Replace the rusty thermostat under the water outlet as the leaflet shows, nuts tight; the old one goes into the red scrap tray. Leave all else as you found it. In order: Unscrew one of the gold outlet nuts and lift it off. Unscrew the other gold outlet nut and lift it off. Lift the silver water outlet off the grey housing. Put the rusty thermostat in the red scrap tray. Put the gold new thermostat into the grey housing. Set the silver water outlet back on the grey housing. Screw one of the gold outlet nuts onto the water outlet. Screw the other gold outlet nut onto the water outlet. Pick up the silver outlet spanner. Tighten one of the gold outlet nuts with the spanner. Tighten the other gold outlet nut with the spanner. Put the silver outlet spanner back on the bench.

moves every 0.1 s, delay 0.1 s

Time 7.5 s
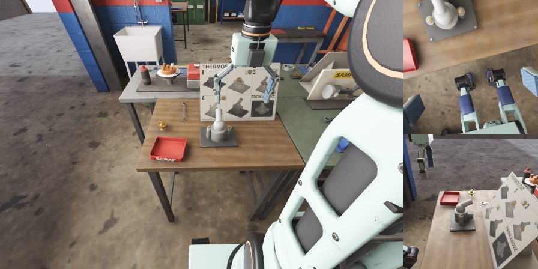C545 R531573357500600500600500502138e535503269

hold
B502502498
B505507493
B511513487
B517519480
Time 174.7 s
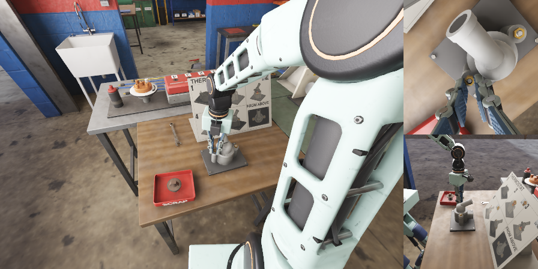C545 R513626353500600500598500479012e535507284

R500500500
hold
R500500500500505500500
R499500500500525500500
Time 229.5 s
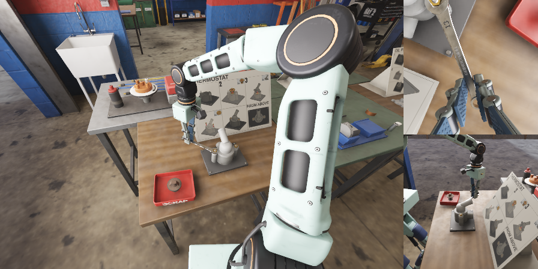C545 R488627371498600497440497420014e543523314

hold
R507500512
hold
hold
R502500504504494499500e505500500
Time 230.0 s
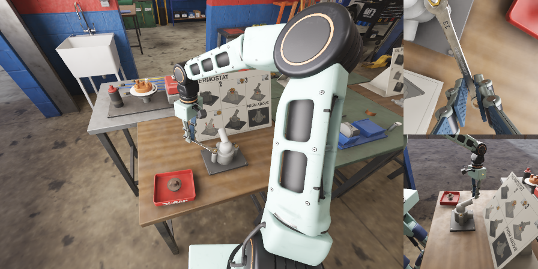C545 R488627371498600497440497420014e543523313

R497500497504486499500e508500499
R496499496502489500500
hold
hold
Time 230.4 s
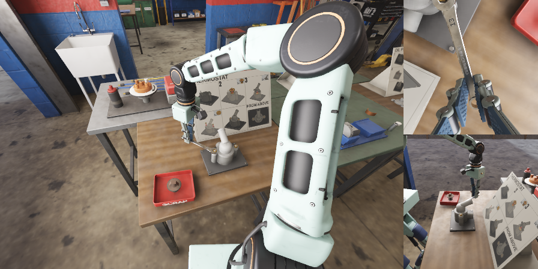C545 R486626370499600500450500413012e545522312

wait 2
R501501500
hold
R501501500
hold
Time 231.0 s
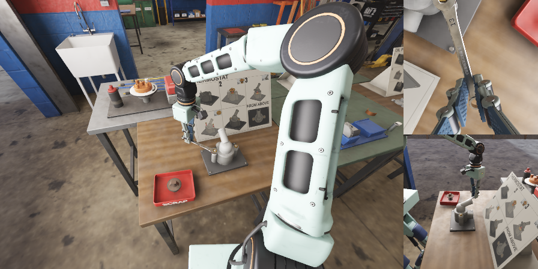C545 R487627370499600500450499413012e545523313

hold
R495500501500500499500
R490499503
R487498503
R488498501501499500500e498506507
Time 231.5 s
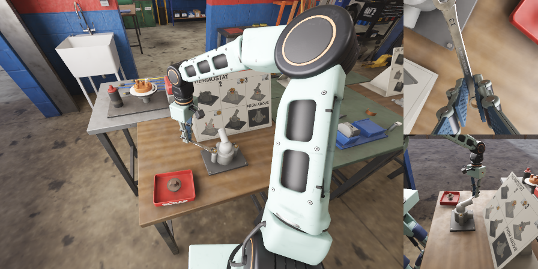C545 R483626371500600500450500413012e543524314

R489498494501493500500
R491499483500486500500
R489499468500475500500
R489499456499465500500
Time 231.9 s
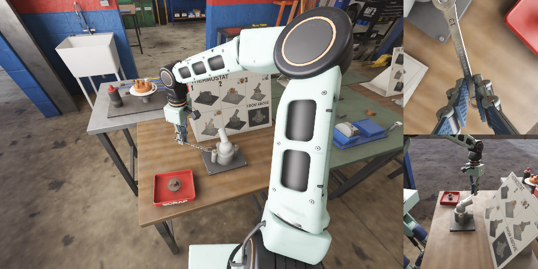C545 R478626361500600501477501403012e544523313

R496499449499460500500
R504499449499460500500
R510499458499466500500
R512500467498472499500
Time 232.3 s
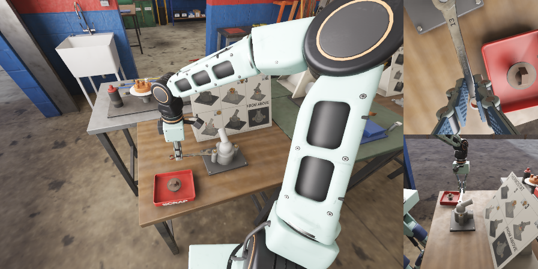C545 R480626341500600502532502405012e550518304

R512500475498479499500
R510500481499484499500
R506500490499491500500
hold
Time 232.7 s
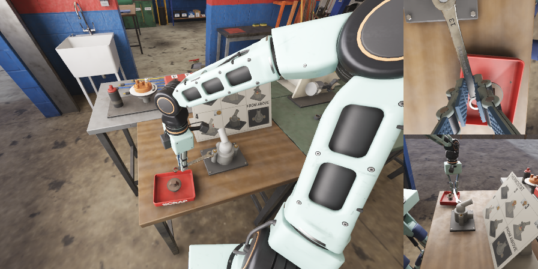C545 R483626334500600501550501413012e555517301

hold
hold
hold
R501499499500499500500
R503498498500497499500
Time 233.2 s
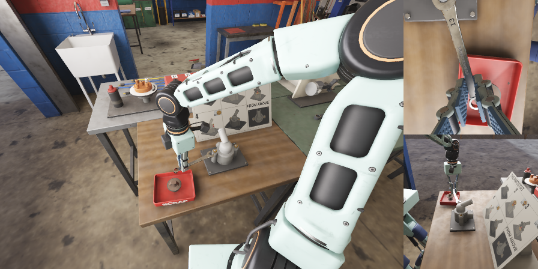C545 R484626334500600500551500414012e555517301

R504498500
R504500503
R504501504
R503502504
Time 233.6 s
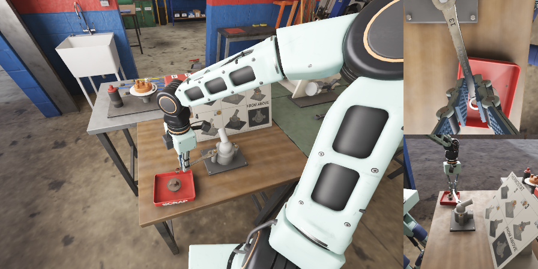C545 R485625335501600500552499415012e556517301

R503502504
R504501505
R505500505e506503502
R505501505e506503503
